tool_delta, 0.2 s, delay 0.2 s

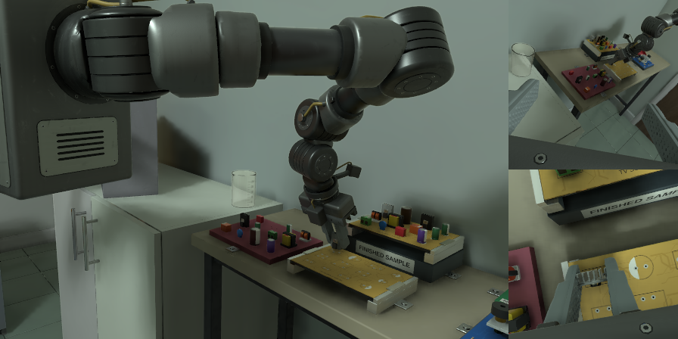R 191 331 865, 35 89 30, 65 0 -76, 26. L -428 54 1134, 94 28 -17, -13 -17 -98, 110. Base. Camera 387, 1 21 98, 100 -3 0

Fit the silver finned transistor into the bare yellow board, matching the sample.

R496500507500500500495 L500500500 B500500500
